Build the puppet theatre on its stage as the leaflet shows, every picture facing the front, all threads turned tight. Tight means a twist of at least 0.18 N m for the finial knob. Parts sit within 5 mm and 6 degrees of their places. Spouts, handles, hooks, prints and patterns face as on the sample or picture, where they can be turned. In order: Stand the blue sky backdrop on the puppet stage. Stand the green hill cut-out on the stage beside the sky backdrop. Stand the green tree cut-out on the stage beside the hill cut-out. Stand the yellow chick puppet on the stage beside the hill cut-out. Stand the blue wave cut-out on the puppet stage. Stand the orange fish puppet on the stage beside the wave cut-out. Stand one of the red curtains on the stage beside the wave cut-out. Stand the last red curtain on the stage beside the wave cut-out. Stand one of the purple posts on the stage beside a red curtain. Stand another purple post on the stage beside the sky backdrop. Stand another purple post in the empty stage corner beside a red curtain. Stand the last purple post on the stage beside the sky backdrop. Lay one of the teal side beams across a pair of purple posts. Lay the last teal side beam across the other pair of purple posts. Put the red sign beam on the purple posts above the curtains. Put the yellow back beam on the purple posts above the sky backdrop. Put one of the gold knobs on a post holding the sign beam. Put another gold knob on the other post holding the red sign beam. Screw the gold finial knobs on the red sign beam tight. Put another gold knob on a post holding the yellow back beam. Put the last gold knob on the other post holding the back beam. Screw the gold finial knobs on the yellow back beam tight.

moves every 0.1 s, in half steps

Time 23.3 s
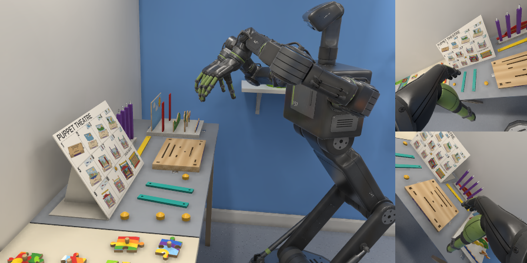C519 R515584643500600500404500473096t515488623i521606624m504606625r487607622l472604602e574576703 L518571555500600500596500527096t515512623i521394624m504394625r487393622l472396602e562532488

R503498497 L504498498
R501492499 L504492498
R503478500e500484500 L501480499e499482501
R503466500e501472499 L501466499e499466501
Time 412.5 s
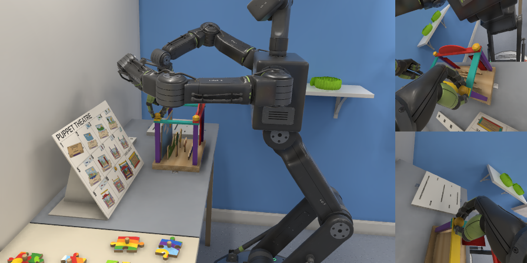C519 R469596648500600501543499590018t515530624i524562625m506564625r490543556l478542551e513525671 L462596580501600500420500440019t515471624i523437625m506436626r489457556l478458551e482555508

R503496497500492500500t500499500i500501500m500501500 L501498499497492500500t500501500i500499500m500499500
R501496499500490500500t500497500i500503500m500503500 L500498497500488500500t500503500i500497500m500497500
R501498499500486500500t499495500i500505500m500505500 L501500499500484500500t500505500i500495500m500495500
R503498497500470500500t500492500i500508500m500507500r500499502l500500502 L501498499500470500500t500508500i500490500m500491500r500501502l500501501
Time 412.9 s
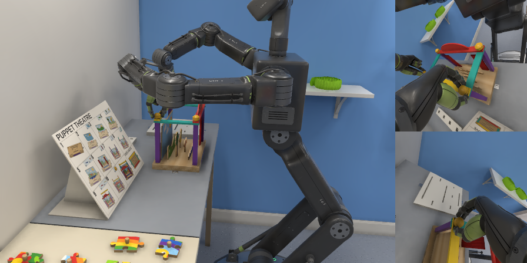C519 R469596648500600501536499593025t515526624i524566625m506567625r490543556l478542551e514525671 L462596580501600499425500433025t515474624i524434625m506433626r489457556l478458551e482556506

R503496497500452500500t500494500r500498506l501498505 L501496499500452500500t500505500i500492500m500493500r500502506l501502505
R504496498499430501500r500499504l501497505e528486525 L504496498500430500500i500496500m500496500r500501504l501501504
R504498498499412501500l501498505 L504498498500412500500r500501507
R504496498501408501500i500501500r500498504l500500503 L504496498501408501500m500501500l501502503
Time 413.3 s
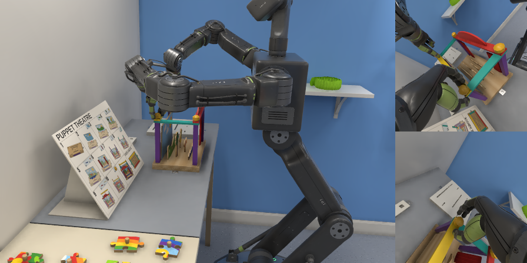C519 R469596648500600500485500599037t515521624i524572625m506573625r490541561l479539556e520522677 L462596580501600499468499405037t515479624i524427625m506426626r490459561l478460555e486555493

R503498500501412501500l500500502 L503496500500410500500r500501505l501502503e522460448
R503500500500416500500l500500502 L503496500501414499500
R503498500500420500500r500500502 L501498501501420499500l500500501e514450481
R501498501500424500500e559540557 L501498501500422500500l500499501
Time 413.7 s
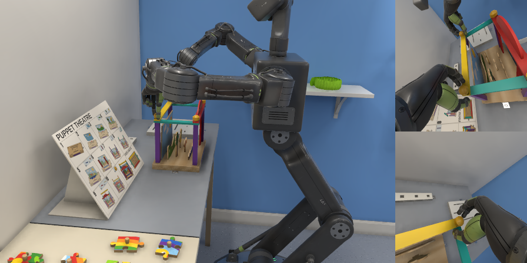C519 R469596647499600500428499570037t515521624i524573625m506573625r490539565l478539559e532526689 L462596580501600500531500405037t515479624i524427625m506427626r490460566l479462558e490545484

R501498501500424500500r500501501 L503498500500424500500e505450510
R503498500500426500500r500501501 L503498500501426501500l500499501
R503498497500426500500 L501498499500424500500
R503498497500422500500 L501498499501420499500
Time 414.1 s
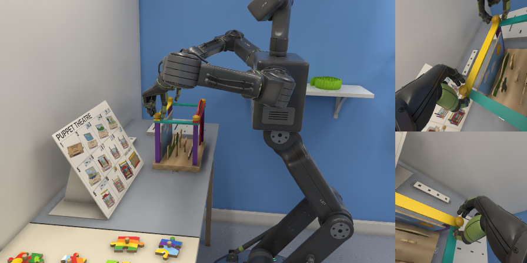C519 R469596648500600500402500520037t515520624i524573625m506573625r490540566l478540559e545535699 L462596580500600500578500437037t515479624i524427625m506427626r490460566l478461559e490537488

R501498499500418500500e547524523 L500498500501418499500
R500498500500422500500 L501498501500420500500
R500496500499426501500 L503498500500422500500e486478573
R503498500500426500500e500526506 L501496499500424500500
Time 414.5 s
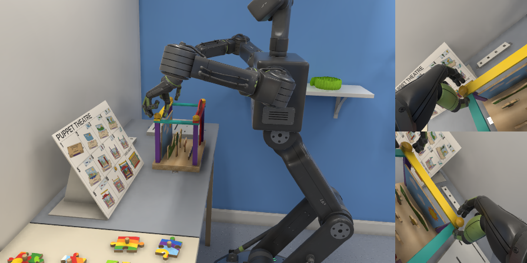C519 R469596648500600500408500461037t515520624i524573625m506573625r490540566l478540559e552539703 L462596580500600501600500493037t515479624i524427625m506427626r490460566l478461559e486533502

R501498499501424501500e489534504 L500498497500426500500
R501500499501422501500e474542499 L503500497500424500500
R503498497500416500500 L503498497500416500500
R503496497500406500500 L501498499499408499500e502492582
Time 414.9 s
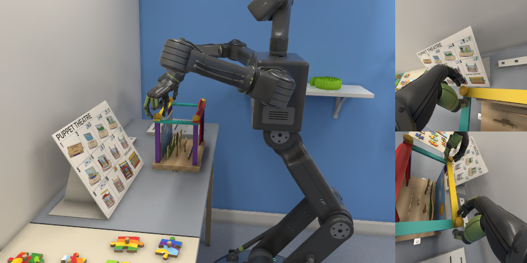C519 R469596648501600501446501416037t515520624i524573625m506573625r490540566l478540559e547547703 L462596580499600501586500551037t515479624i524427625m506427626r490460566l478461559e485532517

R503496497500402500500 L503500500499404499500e514474587
R503498497500400500500 L501498499500402500500e518474580
R503498497499406501500 L501496499501406501500e504516556
R501498496500416500500 L501496496501418501500e489550536
